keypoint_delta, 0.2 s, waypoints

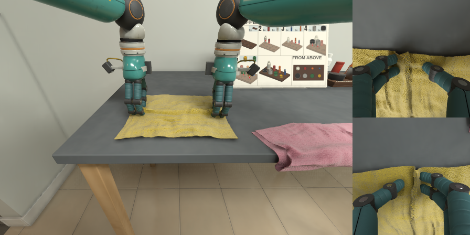R 121 195 362, 0 100 -2, -7 -2 -100, 23, tips 0 -20 144, 12 21 146, -12 20 146. L -109 194 375, -1 100 -3, 6 3 100, 37, tips 0 27 145, 12 -27 146, -12 -27 146. Base. Head 0 32. Camera 1061, 0 52 85, 100 0 0

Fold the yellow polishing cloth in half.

R500502500500500504500500495t500497501i500501501m500501500 L500502500499500486501500514t500489497i500508498m500509498 B500500500
